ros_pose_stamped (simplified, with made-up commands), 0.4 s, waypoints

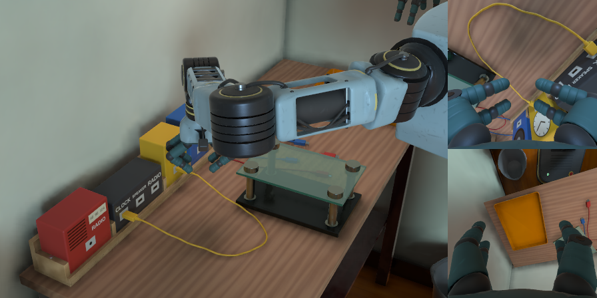R 363 -392 1078, 0 0 -100, 0 100 0, 112, tips 19 -66 131, 19 66 131, -19 66 131, -19 -66 131. L 419 339 898, 3 0 -100, 65 76 1, 33, tips 19 24 109, 19 -24 109, -19 -25 109, -19 25 109. Base. Camera -352 1058 1599, 60 -61 -52, -71 -70 1
right_pose: {position: {x: 0.3628, y: -0.3923, z: 1.0783}, orientation: {x: -0.001, y: -1.000, z: 0.001, w: 0.000}}
right_gripper: {position: 0.1117}
right_thumb: {thumb_x: 0.0186, thumb_y: -0.0659, thumb_z: 0.1311}
right_index: {index_x: 0.0186, index_y: 0.0657, index_z: 0.1312}
right_middle: {middle_x: -0.0186, middle_y: 0.0657, middle_z: 0.1312}
right_ring: {ring_x: -0.0186, ring_y: -0.0657, ring_z: 0.1312}
left_pose: {position: {x: 0.4190, y: 0.3388, z: 0.8977}, orientation: {x: 0.346, y: 0.938, z: 0.003, w: 0.013}}
left_gripper: {position: 0.0327}
left_thumb: {thumb_x: 0.0186, thumb_y: 0.0244, thumb_z: 0.1091}
left_index: {index_x: 0.0186, index_y: -0.0245, index_z: 0.1089}
left_middle: {middle_x: -0.0186, middle_y: -0.0247, middle_z: 0.1093}
left_ring: {ring_x: -0.0186, ring_y: 0.0249, ring_z: 0.1091}
base: {forward: 0.0000, left: 0.0000, turn_left: 0.000}

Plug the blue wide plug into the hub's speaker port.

right_pose: {position: {x: 0.3627, y: -0.3926, z: 1.0779}, orientation: {x: -0.001, y: -1.000, z: 0.001, w: 0.000}}
left_pose: {position: {x: 0.4234, y: 0.2424, z: 0.8977}, orientation: {x: 0.636, y: 0.772, z: -0.013, w: 0.020}}
left_gripper: {position: 0.0326}
left_thumb: {thumb_x: 0.0186, thumb_y: 0.0245, thumb_z: 0.1090}
left_index: {index_x: 0.0186, index_y: -0.0246, index_z: 0.1088}
left_middle: {middle_x: -0.0186, middle_y: -0.0244, middle_z: 0.1094}
left_ring: {ring_x: -0.0186, ring_y: 0.0252, ring_z: 0.1092}
base: {forward: 0.0001, left: 0.0000, turn_left: 0.000}
